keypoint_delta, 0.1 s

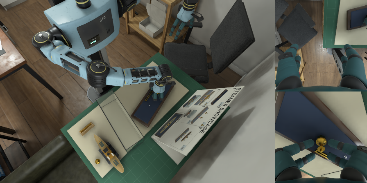R 104 829 394, -10 99 -1, 11 0 -99, 28, tips 19 -22 109, 19 22 109, -19 22 109, -19 -22 109. L 241 603 679, 0 100 0, -72 0 -69, 112, tips 19 66 131, 19 -66 131, -19 -66 131, -19 66 131. Base. Camera 1687, 0 90 44, 100 0 0

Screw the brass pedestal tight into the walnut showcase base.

R502500496476500479535500496t500500500i500501500m500499500r500500500 L500500500500500500500500500 B500500500
